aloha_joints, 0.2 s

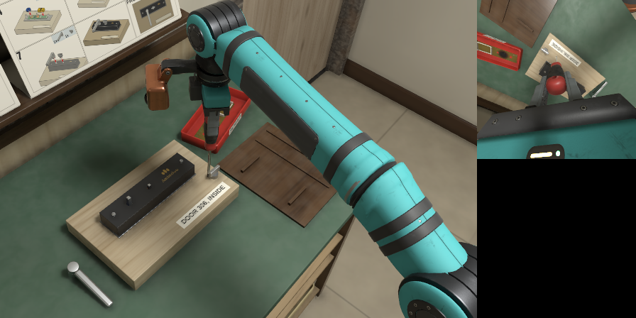R joints 8 10 74 0 95 -61, 745 -96 274, 1 0 -100, -80 60 -1, 31. Base. Camera 250 427 992, 41 -52 -75, -72 -69 8
[0.140, 0.169, 1.295, 0.003, 1.665, -1.070, 0.28, 0.000, 0.000, 0.000]

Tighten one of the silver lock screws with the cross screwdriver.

[0.130, 0.223, 1.222, -0.002, 1.686, -1.601, 0.20, 0.000, 0.000, 0.000]
